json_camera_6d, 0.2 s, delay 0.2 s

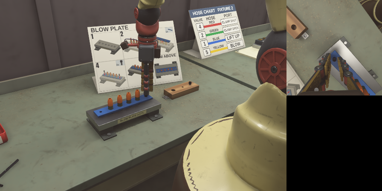R 13 -28 930, 0 87 49, -9 49 -87, 19. Base. Camera 1392, 0 -87 -49
{"arm": {"position": [0.013, -0.028, 0.930], "rotation": [0.995, 0.047, -0.082, -0.095, 0.487, -0.868], "gripper": 0.019}, "base": [0.000, 0.000, 0.000]}

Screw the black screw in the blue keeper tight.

{"arm": {"position": [0.014, -0.028, 0.930], "rotation": [0.647, -0.370, 0.667, 0.762, 0.317, -0.564], "gripper": 0.020}, "base": [0.000, 0.000, 0.000]}
